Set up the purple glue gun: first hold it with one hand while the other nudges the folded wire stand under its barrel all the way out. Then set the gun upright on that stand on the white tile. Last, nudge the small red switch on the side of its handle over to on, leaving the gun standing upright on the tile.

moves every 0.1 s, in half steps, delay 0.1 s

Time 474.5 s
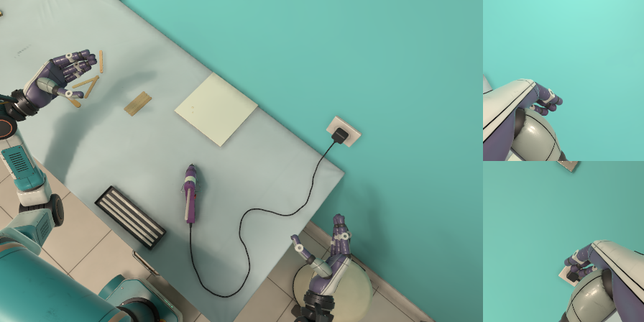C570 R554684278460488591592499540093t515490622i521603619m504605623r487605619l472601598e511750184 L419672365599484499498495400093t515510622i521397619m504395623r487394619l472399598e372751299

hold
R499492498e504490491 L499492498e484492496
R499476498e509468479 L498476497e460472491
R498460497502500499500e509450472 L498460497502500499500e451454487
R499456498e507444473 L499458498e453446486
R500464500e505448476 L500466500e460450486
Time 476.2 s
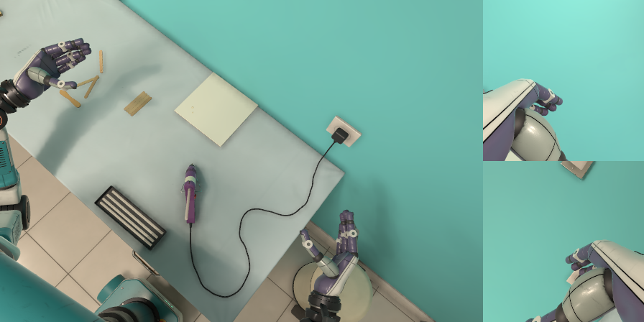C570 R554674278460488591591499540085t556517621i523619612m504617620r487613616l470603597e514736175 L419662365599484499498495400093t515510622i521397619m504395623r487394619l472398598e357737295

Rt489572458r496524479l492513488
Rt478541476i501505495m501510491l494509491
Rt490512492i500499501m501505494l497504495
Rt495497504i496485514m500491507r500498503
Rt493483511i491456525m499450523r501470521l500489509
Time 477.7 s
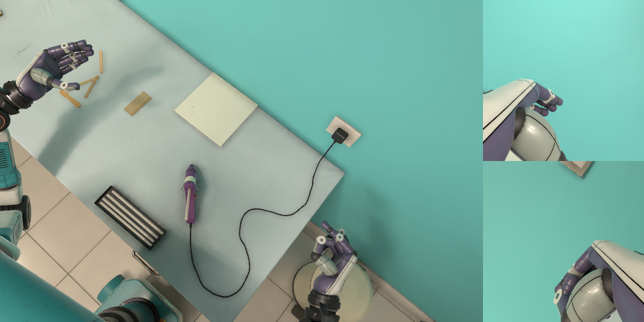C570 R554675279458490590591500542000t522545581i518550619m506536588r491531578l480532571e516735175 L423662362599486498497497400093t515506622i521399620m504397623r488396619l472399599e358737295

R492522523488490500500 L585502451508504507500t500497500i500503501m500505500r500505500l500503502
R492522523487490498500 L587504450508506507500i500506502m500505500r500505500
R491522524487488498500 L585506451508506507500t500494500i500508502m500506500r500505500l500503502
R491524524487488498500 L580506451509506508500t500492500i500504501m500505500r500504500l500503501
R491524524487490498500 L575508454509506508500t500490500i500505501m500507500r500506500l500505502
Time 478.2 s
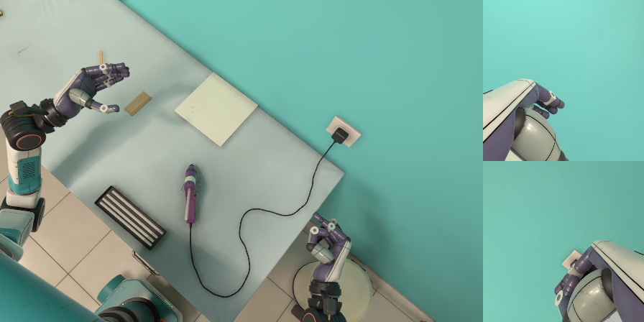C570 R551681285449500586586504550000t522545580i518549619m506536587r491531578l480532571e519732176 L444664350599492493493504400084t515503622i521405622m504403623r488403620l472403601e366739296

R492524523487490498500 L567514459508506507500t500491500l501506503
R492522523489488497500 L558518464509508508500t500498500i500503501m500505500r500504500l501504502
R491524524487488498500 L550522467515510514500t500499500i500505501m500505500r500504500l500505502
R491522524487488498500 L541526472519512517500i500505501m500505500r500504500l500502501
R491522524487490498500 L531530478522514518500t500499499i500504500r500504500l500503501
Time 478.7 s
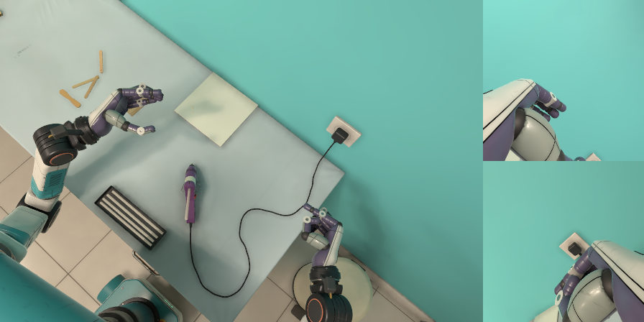C570 R549689291440511580580509559000t522545580i518549619m506536587r491531578l480532571e524729179 L463669339599503486485514402068t515493622i521411623m504411623r488410620l472410604e373741298

R491524524487490498500 L523532480524516518500t500498500m500502500
R491524524487488498500 L516536484525516520500t500499500i500498500
R492524526487488498500 L511542487524516521500t500490500i500504501m500504500
R493522525487490498500 L506542487524516521500t500499500i500501500m500501500
R491522524487490498500 L505542488525514520500t500497500i500501500m500501500
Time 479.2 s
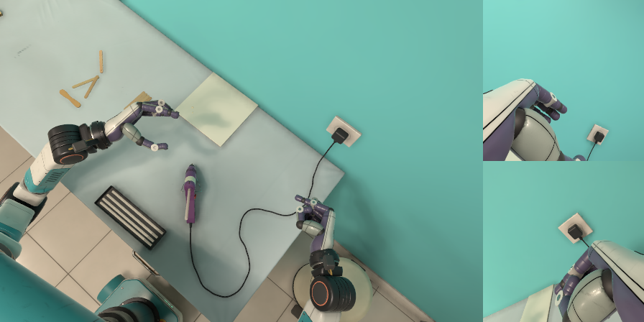C570 R546697299431522569573516567000t522545580i518549619m506536587r491531578l480532571e528725186 L469681333592528474465532412056t515487622i521416623m504416623r488414620l472413605e360733303

R491524524487488498500 L506544487525514520500t500503500m500498500
R491524524487488498500 L506544487523516519500
R492522526487490498500 L506542487523516519500
R492522526489490497500 L506542487525516520500
R491524524489490497500 L506542487525516520500
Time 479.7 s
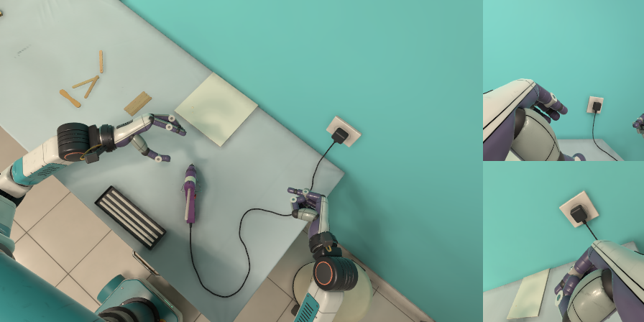C570 R543703305425530560566522572000t522545580i518549619m506536587r491531578l480532571e531722192 L470693330582549471448542426059t515489622i521415623m504415623r488414620l472413605e353726306

R491524524487490498500 L506542487524514521500
R492524526487488498500 L505544485524514521500
R492524526487488498500 L506544487525516520500
R491524524487490498500 L508544486525516520500
R491524524487490498500 L507544484524514521500
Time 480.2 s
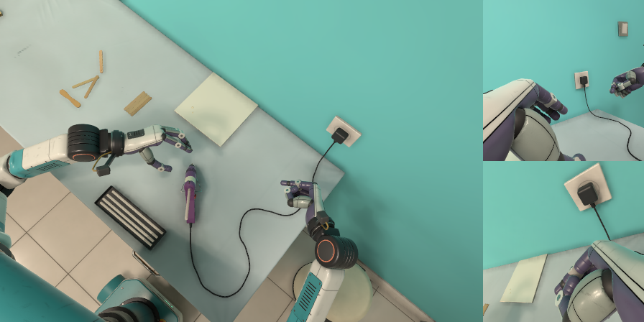C570 R540711312420538546558531576000t522545580i518549619m506536587r491531578l480532571e533719203 L472708326564573475428546448060t515490622i521415623m504415623r488414620l472413605e350718313

R492524526487488498500 L507544484523514519500
R491522524489490497500 L506540487522514518500
R490518519489492497500 L506534490519512517500
R494510513492494498500 L504522491514508513500
R499504505 L501510495
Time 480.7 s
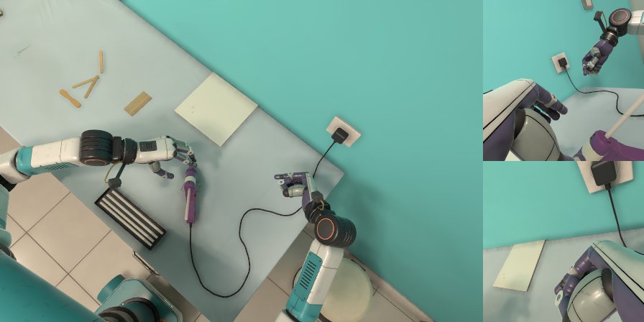C570 R538717318417544534551537577000t522545580i518549619m506536587r491531578l480532571e533716211 L473719323549586483416541466060t515490622i521415623m504415623r488414620l472413605e353716316

hold
L499498498500502500500
hold
hold
L501516497500498500500t500496500m500503500r500502500l500502500
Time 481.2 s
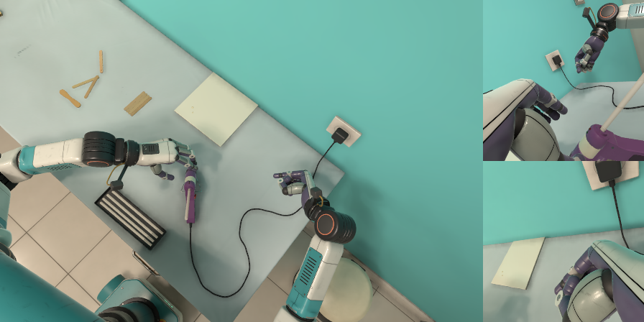C570 R538718318417545533551538577000t522545580i518549619m506536587r491531578l480532571e533715212 L473720322546587485414540469060t515490622i521415623m504415623r488414620l472413605e353716316

L504534495t500495500i500502500m500505500r500505500l500504501
L509538492500498500500t500495500m500505500l500502501
L512534493i500502500m500505500r500505500l500502501
L515534494i500502500r500504500
L515530494t500498500i500503500m500504500r500505500l500504501
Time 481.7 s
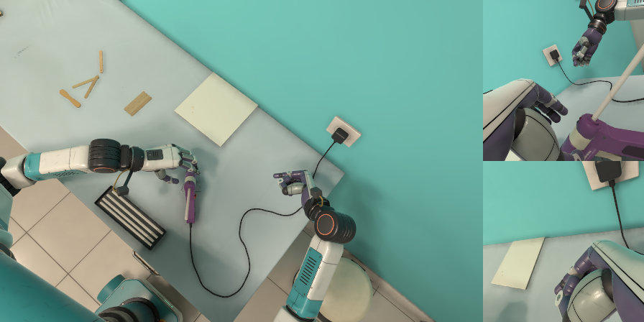C570 R538718318417545533551538577000t522545580i518549619m506536587r491531578l480532571e533715212 L475728321546587485414540468051t515485622i521418623m504420623r488419620l472416606e354720313

L513524495t500495500i500506500m500506500r500507500l500507501
L510518497t500492500i500509500m500509500r500509500l500509501
L503508498t500492500m500510500r500510500l500510501
L498500497t500493500i500508500m500511500r500511500l500510501
Lt500492500i500508500m500505500r500506500l500508500
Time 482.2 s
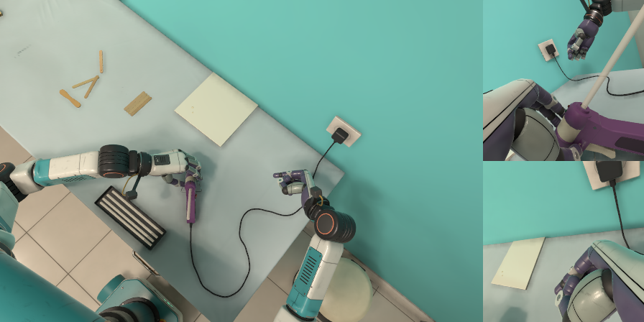C570 R538718318417545532550538577000t522545580i518549619m506536587r491531578l480532571e533716213 L478734320546587486414540467033t515477622i521427623m504431623r488431620l472427608e356724311

R503500501 Lt500501499i500508499m500499499r500505500l501503500
Li500506499l500501500
Lt501484495i500508498m500507498r500504500l500504500
Lt503470490i499512497m500511497r500503499l500506500
Lt504462485i499517496m500512497r500505498
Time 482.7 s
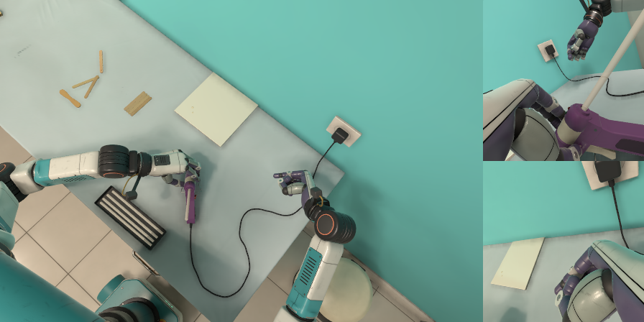C570 R538718318417545533551538577000t522545580i518549619m506536587r491531578l480532571e533716212 L479734320546587485414540468027t515476622i521434623m504435623r488438620l472436608e357724311

R498500501 L498500501t504464485i499518495r500506498
R498498501 Lt503466486i500520495m501512496
R497498502 L498498501
R485498513 L500484500t503466485
R469498527 L501470502
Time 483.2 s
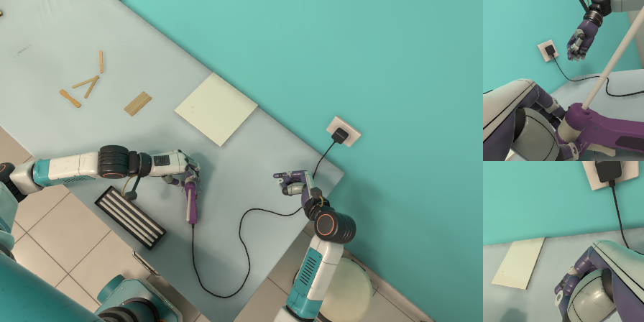C570 R537718319417545533551538577000t522545580i518549619m506536587r491531578l480532571e533716213 L478734320546588485414540468025t516475623i522435623m504435623r487440620l472440608e357724312

R455496538 L504456514502502499500
R445496545 L507452528506506499500
R441494550 L514456548509510499500e522476531
R441494550 L519460561511512498500e528476532
R442494547 L521462564512512497500
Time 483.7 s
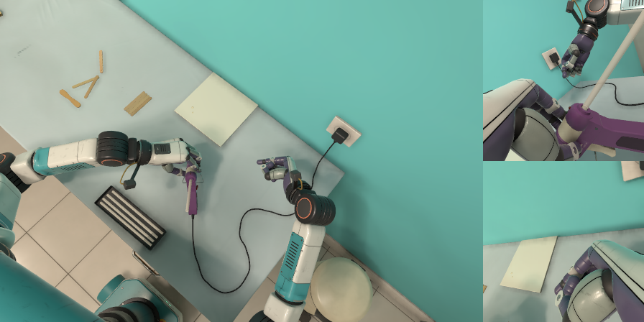C570 R525717329417545532550538577000t522545580i518549619m506536587r491531578l480532571e529716221 L480724327546588487413541473025t516475623i522435623m504435623r487440620l472440608e360719317

R442496547 L520464567513512499500
R443494549 L520464567513512499500t502466486i498518495
R445494548 L519464565513512499500
R451496540 L515470554512510497500
R461498529 L511478540508508498500t502468487i499516496r501504499
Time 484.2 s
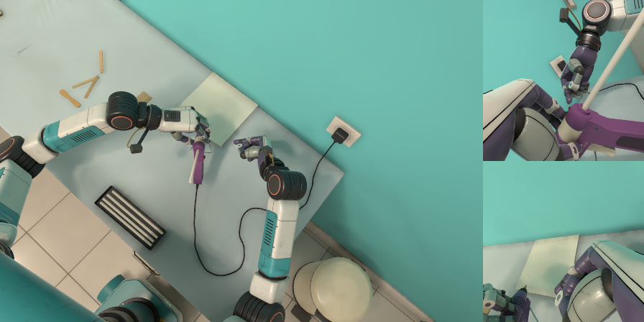C570 R509716343417545532551538577000t522545580i518549619m506536587r491531578l480532571e523716232 L486714345545589493411545489025t516475623i521435623m504435623r487440620l472440608e370712326

R479498516 L508486521504504500500t502470488m500510496
Lt501471488i499515496
Lt501471489
Lt501468486i500517495m501511495
Lt502466485i500518495
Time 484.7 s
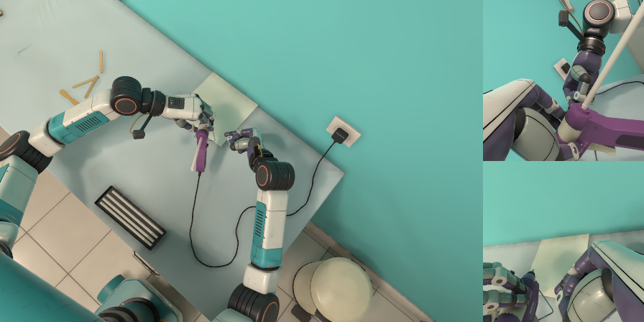C570 R504716347417545533551538577000t522545580i518549619m506536587r491531578l480532571e521716236 L488711351546589494411545495025t516475623i520434623m504435623r487440620l472440608e374710328

Lt502465485r501504499
R501498497
Lt501465485m500512496r501505498
hold
hold
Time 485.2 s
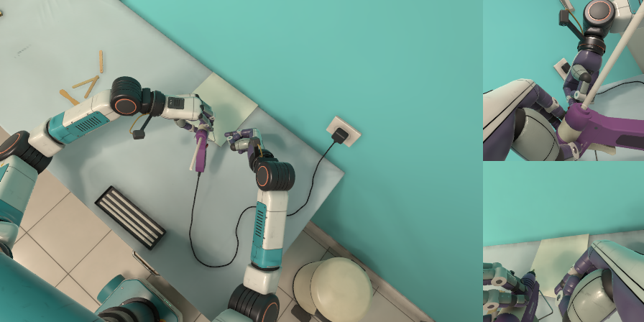C570 R504716347417545533551538577000t522545580i518549619m506536587r491531578l480532571e521716236 L488711351546589495411545494025t516475623i521435623m504435623r488440620l472440608e374710328

R485502497500496500500
R473508497500494500500
R470512496500494500500
R469512495500494500500
R468510497
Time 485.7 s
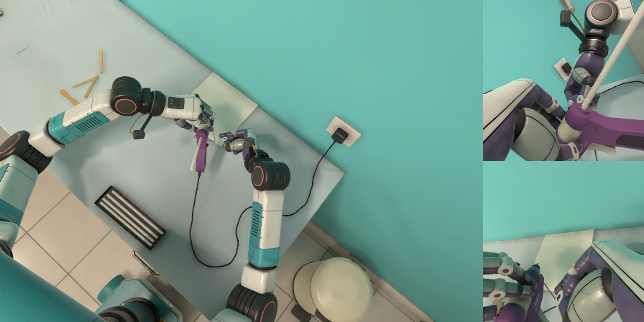C570 R499718347415545529548538579000t522545580i518549619m506536587r491531578l480532571e519718236 L488711351546589495411545494025t516475623i521435623m504436623r488440619l472440608e374710328

R473508502 L500498500
R485512502
R495518499 L499498498
R497524499 Lt500466485m501512495r500504499
R499526505
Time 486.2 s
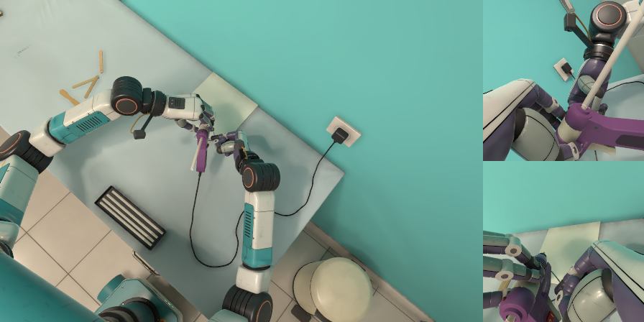C570 R494722347415545529547538580000t522545580i518549619m506536587r491531578l480532571e517720235 L488711351546589494411545495025t516475623i521435623m504436623r488440619l472440608e374711328

R500526512i500501500
R500524516 L499496498
R499520519
R500516521
R502510520
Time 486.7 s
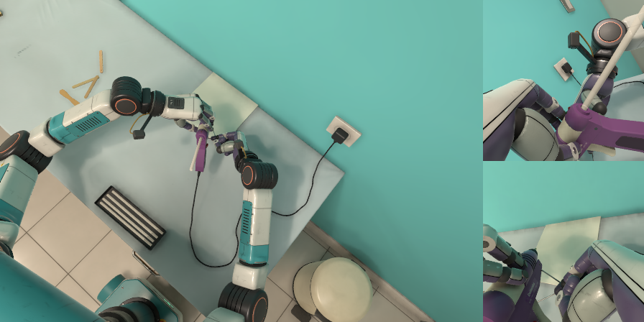C570 R495729351415544528547539580000t522545580i518549619m506536587r491531578l480532571e514720239 L488711351546589495411545494025t515475623i521435623m504435623r487440620l472440608e374710328

R499504514
R498500508
R505500504i500498500
R506494490 L501500502
R511488475i500499500 L500498500
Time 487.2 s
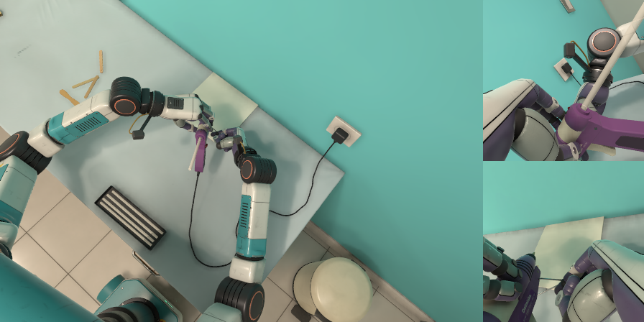C570 R494730354415544528547538580000t522545580i518549619m506536587r491531578l480532571e513719240 L488711351546589495411545494025t515475623i521435623m504435623r487440620l472440608e374710328

R528486468i500502501 Lm500513494r501505498
R539486468
R527490480i500501500
hold
hold
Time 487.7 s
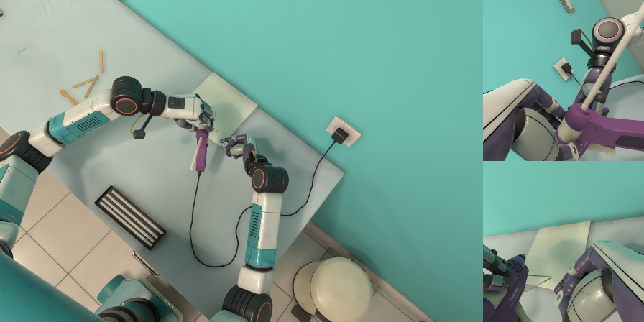C570 R501727347415544529547538580000t522545580i518550619m506536587r491531578l480532571e517720235 L488711351546589495411545494025t515475623i521435623m503436623r488440619l472440608e374710328

hold
R502498503500502500500 L505502516500502500500
R504498511501504497500 L510508538501504502500
R509500520501508497500 L516512556501506502500
R511500524501510497500 L516514564503506501500
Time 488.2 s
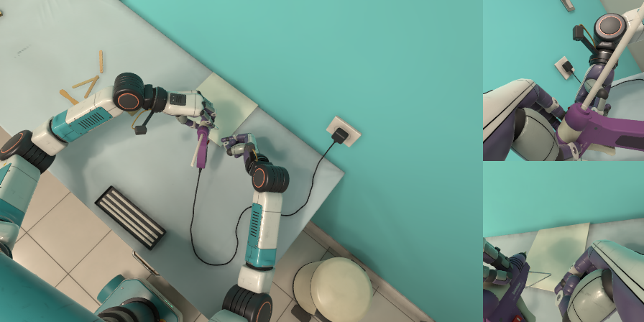C570 R502727348416545530548538579000t522545580i518550619m506536587r491531578l480532571e517720236 L489712355545589494411545496025t515475623i521435623m503436623r488440619l472440608e377710329

R511498524500510496500 L518514568503506501500
R511496524500510496500 L519514570502506503500
R513498523501510497500e503486512 L520514571502506503500
R513500523499510498500e501486513 L519516570502506503500
R513498523498510497500 L517516566504506502500
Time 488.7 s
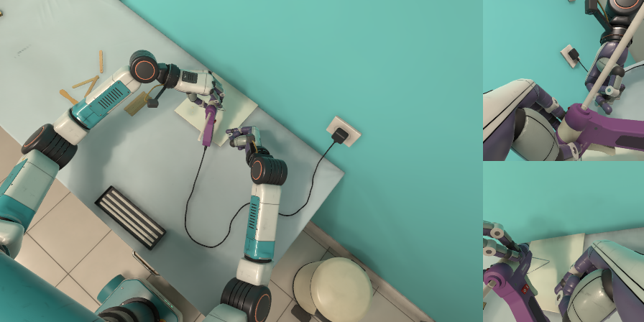C570 R505727355420547537557536574000t522545580i518550619m506536587r491531578l480532571e517717240 L494717375543590492410543503025t515475623i521435623m503436623r488440619l472440608e393706332

R511498524500510496500 L515516558504506502500
R511500524501510497500 L511520540501504502500
R513498523501510497500 L506524522
R511498524500510496500 L502522511
R511498524500510496500 L499516503
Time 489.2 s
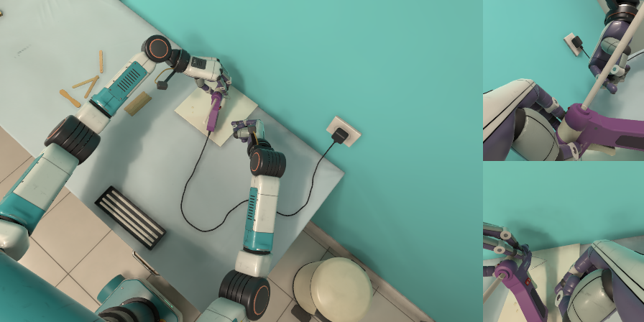C570 R509727362425550544564535568000t522545580i518550619m506536587r491531578l480532571e515713244 L498723388541591491409542508025t515475623i521435623m503436623r488440619l472440608e409698333

R511498524501510497500 L500514500
R511498524501510497500 L498512501
R509498520500508496500 L497508499t500466486m501514494r500503499
R508498514498506497500 L499504498
L500500500
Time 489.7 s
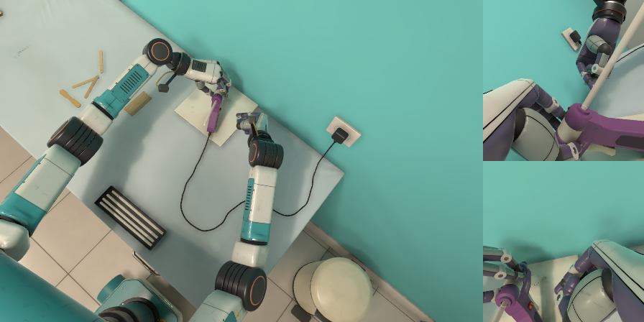C570 R513727370432553551571533562000t522545580i518550619m506536587r491531578l480532571e512709250 L498727388541591491409542507025t515475623i521435623m503436623r488440619l472440608e410699333

L500500500t500467486i499517495
Lt499468487i499516496m501513494
hold
R500500500 Lt499476492i500512497m501510496
R497502502 Lt500492498i500504499m500504499r500501500
R493502504 Lt500501500i500500499m499500500r500499500
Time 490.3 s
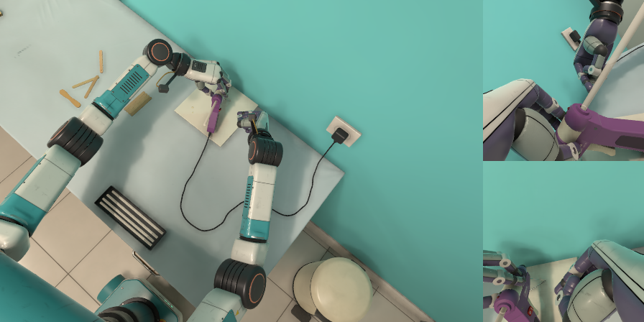C570 R513728370432553551572533561000t522545580i518550619m506536587r491531578l480532571e512709250 L498727388541591491409542507025t515475623i521435623m504435623r487440620l472440608e410699333

R493504504 Li500499500m500499500l500499500
R493504504 Lr500499500l500498500
R492504502 Lt500500499i500499500m500499499r500499500
R492504502 Lt500502500i500498500m500497500r500497500l500496500
R493504504 Lt500505499i500494500m500493500r501495499l500490500
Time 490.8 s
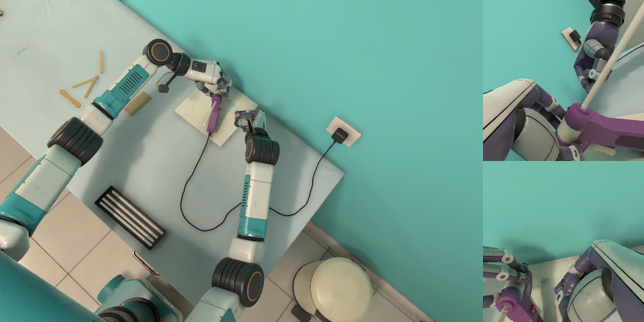C570 R511729371432553551572533561000t522545580i518550619m506536587r491531578l480532571e511709251 L498727388541591491409542507030t515478622i521432623m503433623r487438620l472438608e410699333

R493504504 Lt500506499i500491500m501491500r501491499l499487500
R492502502 Lr500487500l501491499
R494504501 L499498498t500501500i500497500l500492499
R495504503 L497496490499498498500
R493504504 L493494483497496495500t500499500
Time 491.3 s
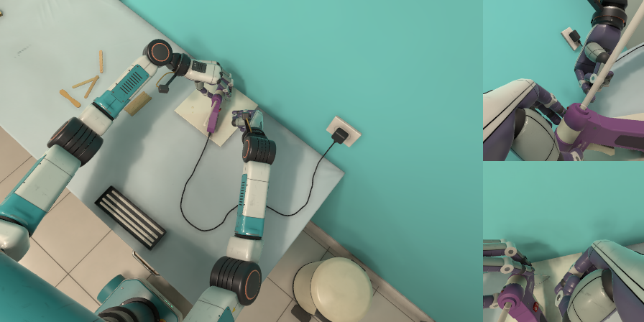C570 R510731373432553551572533561000t522545580i518550619m506536587r491531578l480532571e510710252 L498727388541591491410542507044t515483622i521423623m504424623r488423619l472422607e408700333

R492502502 L491492480496494493500t500499500
R492504502 L493492481497494495500t500498500i500502500m500501500r500502500l500502500
R493504504 L496494489t500495500i500506500m500505500r500505500l501506501
R493504504 L497498495499500498500t500492500i500509500m500508500r500508500l500509501
R495502503 L499500498t500489500i500510500m500510500r500510500l500509500
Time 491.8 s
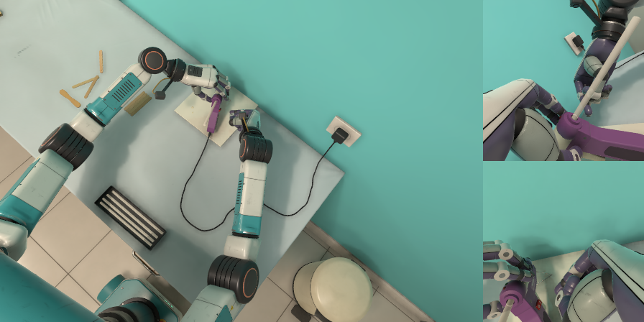C570 R508732374432553551572533561000t522545580i518550619m506536587r491531578l480532571e508710253 L497726384545589491411545503037t515479622i521428623m504427623r488426619l472425608e402705332

R492504502 Lt500489500m500511500r500511500l500508500
R492504502 Lt500496499i500505499m500501499r500505500
R495504503 Lt502483494i500511498m500503498r500503499
Lt503470487i500517495m500506496r500504499
R498498501 Lt504468486i499518495m500508497
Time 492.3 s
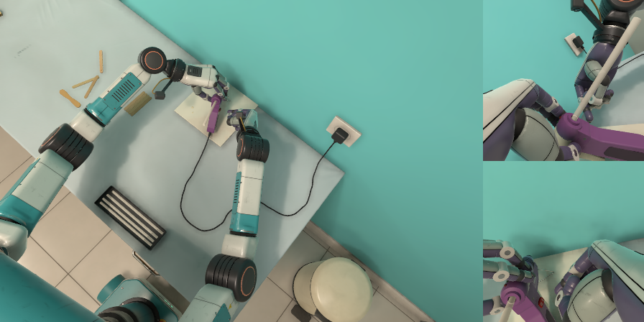C570 R506733375432553551572533561000t522545580i518550619m506536587r491531578l480532571e507710254 L497726384545589491411546503028t515475622i521433623m504432623r487435620l472435608e402705331

Lt504468486i499521494m500511497r501505499
Lr501506498l500502500
hold
R489500502 Lr500505499
R476502507e498500501
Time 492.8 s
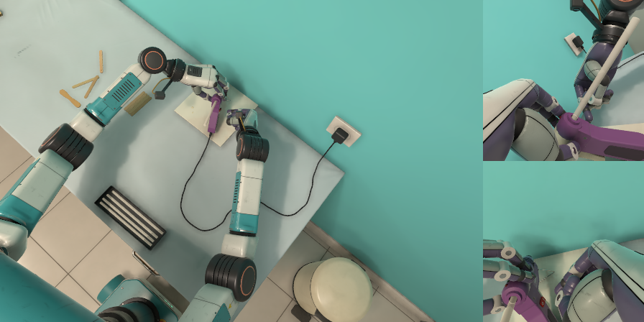C570 R506733375432553551572533561000t522545580i518550619m506536587r491531578l480532571e507710254 L497726384545589491411545503026t515474622i521433623m504433623r488436619l472437608e402705331

R473502509e501496502
R481500507e501494502
R487500505e501492502
R491500505i499504501e503490501
R494502506e502492503
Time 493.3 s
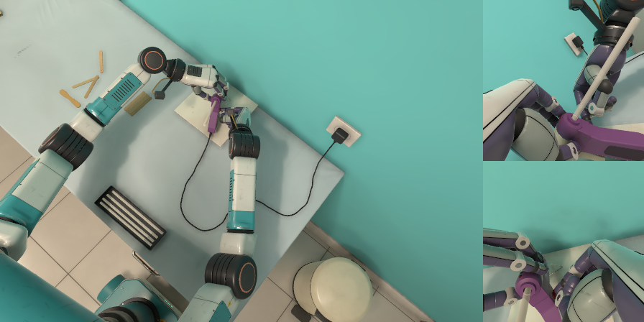C570 R501734377433553551572533561000t522545580i518550619m506536587r491531578l480532571e507709255 L496726384545589491411545503026t515474622i521434623m503433623r487436620l472437608e402705332

R499502505i499504502e502490503
R514502501i500496499e507490500
R531498494i501495499
R526500492
R510498497i500499500
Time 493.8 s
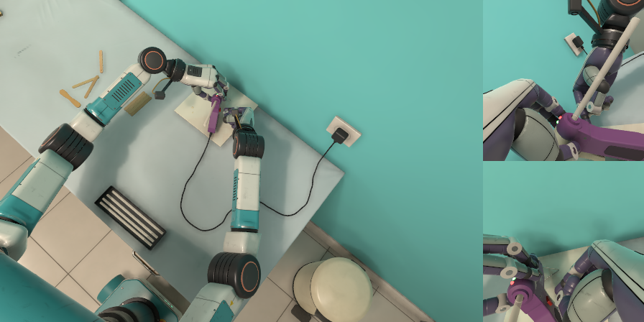C570 R504734377432553551572533561000t522545580i518550619m506536587r491531578l480532571e509706255 L497726384545589491411546503026t515474622i521433623m503433623r487436620l472437608e402705332

hold
hold
R506490490 Lt503472489i499517496m501508497
R514480480 Lt501488497i500507499m500503499r500502500
R522474471 Lt500501500i501500500m499500500r500499500
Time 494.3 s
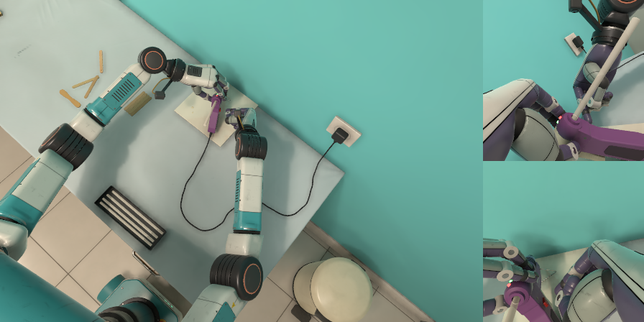C570 R506732374433553551572533561000t522545580i518550619m506536587r491531578l480532571e511707253 L497726384545589491411546503027t515474622i521433623m504432623r487436620l472437608e402705332

R526470464 Li500500499m500499500l500499500
R527468463 Lr500499500l500498500
R526466464 Lt500500499i499500500m500499500r500499500l500498500
R526466464 Lt500502500i500499500m500498500r500498500l500497500
R526468464 Lt500506500i500495500m500494500r500493499l500493500
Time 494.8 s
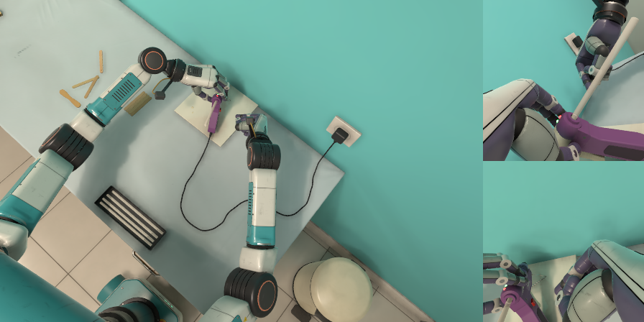C570 R514723365433553551572533561000t522545580i518550619m506536587r491531578l480532571e520708244 L497726384545589491411546503032t515477621i521430623m503429623r487433620l472434608e402705331

R521472469501500502500 Lt500508500i500491499m500491499r501492499l500487499
R517478477 L500496500t500508500i500489500m500490500r501488500l500486498
R509488488 L494484501t500508500i500490500m501490500r500487500l500486498
L485470502t500508500i500492500m501492500r500489500l500490498
L474458503t500505500i500496500m500496500
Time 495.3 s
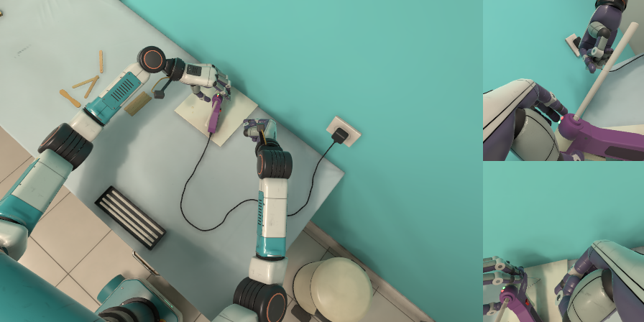C570 R517719360432553552572533561000t522545580i518550619m506536587r491531578l480532571e524708240 L496724384545589491411546502056t515487622i521417623m504416623r487417619l472416606e401705332

Re506494499 L465448504
R499498498 L452438505
L440434504e450476513
L442440503
L453452502
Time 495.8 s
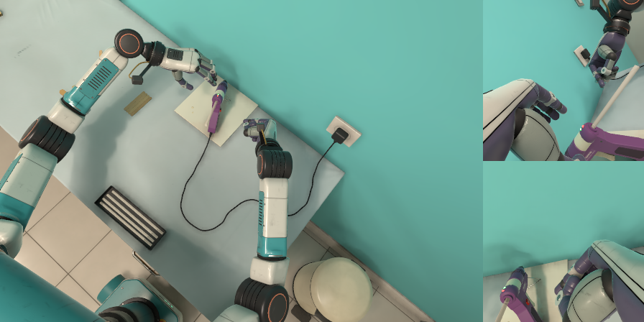C570 R517719359432553552572533561000t522545580i518550619m506536587r491531578l480532571e525707240 L483708386545589491411546502062t515491622i521414623m504414623r488414619l472413605e391701335

L475474501
hold
L499498498
R500498500
hold
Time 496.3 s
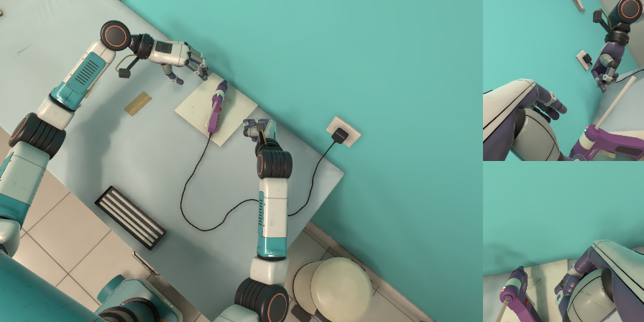C570 R517719360432553552572533561000t522545580i518550619m506536587r491531578l480532571e524707240 L478704386545589491411546503062t515491622i521414623m504414623r488414619l472413605e386699335

L500500500
hold
hold
hold
hold
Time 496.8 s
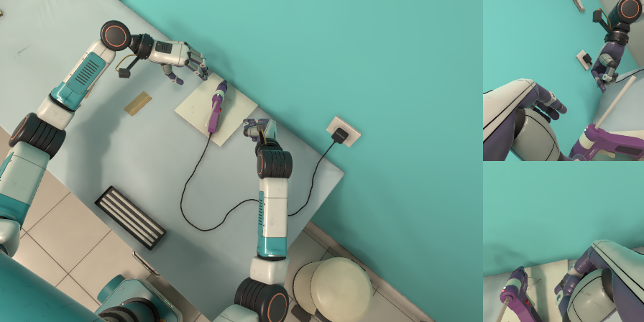C570 R517719360432553552572533561000t522545580i518550619m506536587r491531578l480532571e524707240 L478704386545589491411546503062t515491622i521414623m504414623r488414619l472413605e386699335

done
